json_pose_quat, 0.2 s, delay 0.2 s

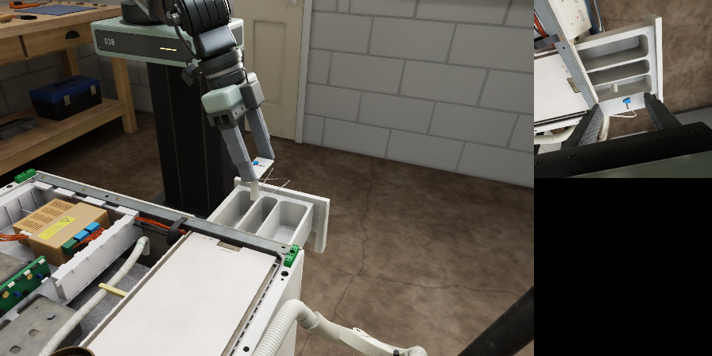R 479 535 103, -1 35 -94, -100 0 1, 69. Camera 1009 766 426, -79 -32 -52, -39 92 2
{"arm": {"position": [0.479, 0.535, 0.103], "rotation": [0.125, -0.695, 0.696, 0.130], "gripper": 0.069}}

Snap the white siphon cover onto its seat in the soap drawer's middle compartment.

{"arm": {"position": [0.479, 0.535, 0.087], "gripper": 0.059}}
